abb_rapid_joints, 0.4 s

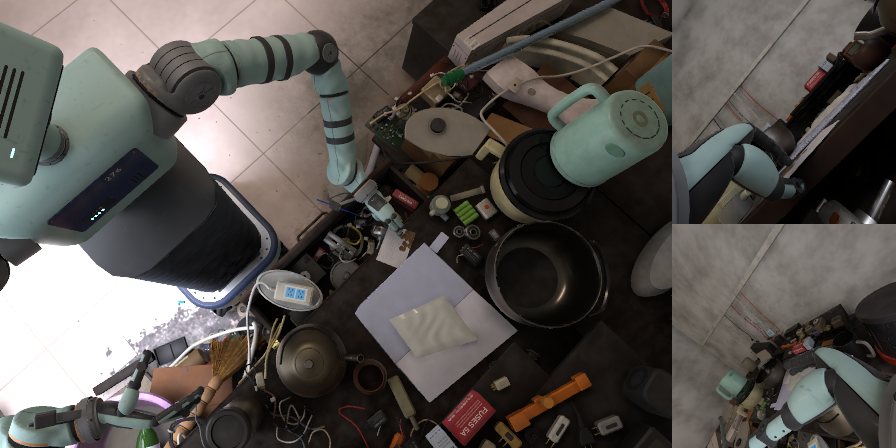R joints 35 64 -11 129 -98 45 -104, 425 -106 393, -16 98 -9, 97 14 -21, 81, tips 13 -10 103, 18 89 104, 3 90 105. L joints 16 66 -55 93 96 53 -53, 496 397 4, 72 2 -69, -69 -2 -72, 12, tips 13 -20 105, 13 -53 106, 5 -37 62. Torso joints 255. Camera 543 139 1135, -15 14 -98, 70 71 0
T_ROB_R: MoveAbsJ [35.2,64.2,-11.2,128.9,-98.3,44.6,-103.6], vmax, fine, tool0;
T_ROB_R: g_MoveTo 80.6;
T_ROB_R: Set_thumb [12.6,-10.3,103.3];
T_ROB_R: Set_index [17.8,89.0,104.3];
T_ROB_R: Set_middle [3.4,89.6,105.3];
T_ROB_L: MoveAbsJ [16.3,66.0,-55.2,92.7,96.0,53.0,-52.9], vmax, fine, tool0;
T_ROB_L: g_MoveTo 12.2;
T_ROB_L: Set_thumb [13.0,-19.8,105.0];
T_ROB_L: Set_index [13.1,-52.7,105.8];
T_ROB_L: Set_middle [5.2,-36.6,62.0];
Set_torso [254.7];

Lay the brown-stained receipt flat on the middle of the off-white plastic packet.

T_ROB_L: MoveAbsJ [15.7,66.9,-54.9,94.2,96.7,53.4,-53.8], vmax, fine, tool0;
T_ROB_L: g_MoveTo 6.6;
T_ROB_L: Set_thumb [13.0,-20.8,105.0];
T_ROB_L: Set_index [14.2,-41.7,105.0];
T_ROB_L: Set_middle [5.2,-36.6,62.7];
